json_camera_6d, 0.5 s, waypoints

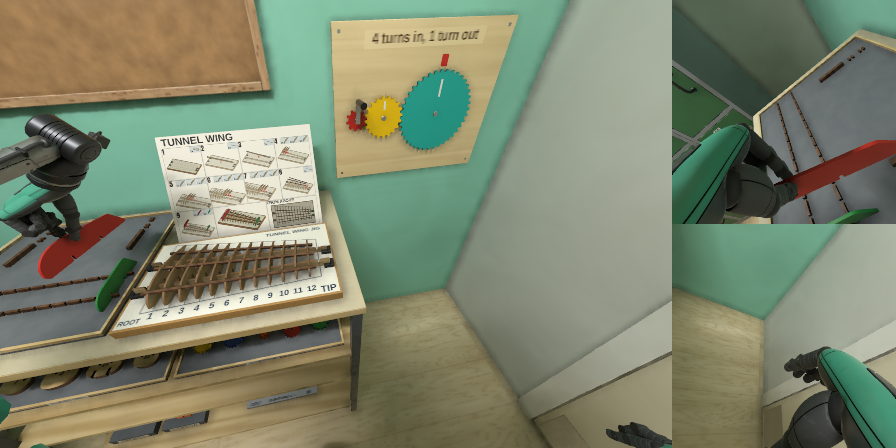R 502 423 367, 4 78 62, 26 -61 75, 96, tips 15 -12 123, 21 106 124, 4 106 125, -13 107 122, -28 104 102. L -556 24 465, -5 82 57, 97 -9 22, 0, tips 15 -40 124, 16 -54 126, 6 -45 64, -10 -43 57, -22 -41 52. Base. Head 15 30. Camera 1290, -4 -78 -62
{"right": {"position": [0.502, 0.423, 0.367], "rotation": [-0.964, -0.133, 0.231, 0.264, -0.609, 0.748], "gripper": 0.096, "thumb": [0.015, -0.012, 0.123], "index": [0.021, 0.106, 0.124], "middle": [0.004, 0.106, 0.125], "ring": [-0.013, 0.107, 0.122], "little": [-0.028, 0.104, 0.102]}, "left": {"position": [-0.556, 0.024, 0.465], "rotation": [-0.235, -0.564, 0.792, 0.971, -0.092, 0.222], "gripper": 0.000, "thumb": [0.015, -0.040, 0.124], "index": [0.016, -0.054, 0.126], "middle": [0.006, -0.045, 0.064], "ring": [-0.010, -0.043, 0.057], "little": [-0.022, -0.041, 0.052]}, "base": [0.000, 0.000, 0.000], "head": [0.270, 0.531]}

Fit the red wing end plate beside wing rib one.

{"right": {"position": [0.502, 0.423, 0.367], "rotation": [-0.964, -0.133, 0.231, 0.264, -0.609, 0.748], "gripper": 0.096, "thumb": [0.015, -0.012, 0.123], "index": [0.021, 0.106, 0.124], "middle": [0.004, 0.106, 0.125], "ring": [-0.013, 0.107, 0.122], "little": [-0.028, 0.104, 0.102]}, "left": {"position": [-0.446, 0.038, 0.448], "rotation": [-0.235, -0.534, 0.812, 0.971, -0.088, 0.223], "gripper": 0.000, "thumb": [0.017, -0.048, 0.122], "index": [0.018, -0.046, 0.123], "middle": [0.006, -0.044, 0.064], "ring": [-0.010, -0.042, 0.057], "little": [-0.021, -0.041, 0.053]}, "base": [0.000, 0.000, 0.000], "head": [0.269, 0.531]}
